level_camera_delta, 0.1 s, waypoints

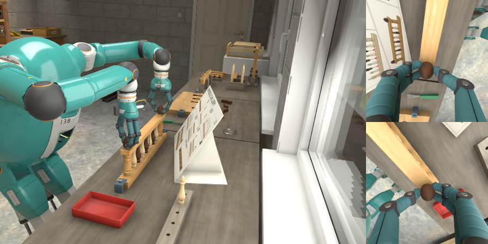R -166 438 971, 0 100 0, 66 0 -75, 20, tips 0 -19 145, 12 17 146, -12 18 146. L -79 438 1340, 0 100 0, -99 0 13, 20, tips 0 19 145, 12 -18 146, -12 -17 146. Base. Camera 594, 2 35 94, 100 -6 0

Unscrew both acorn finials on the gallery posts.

R500500500500441500485t500514494i500490496m500490496 L500500500500441500485t500488496i500509497m500507498 B500500500
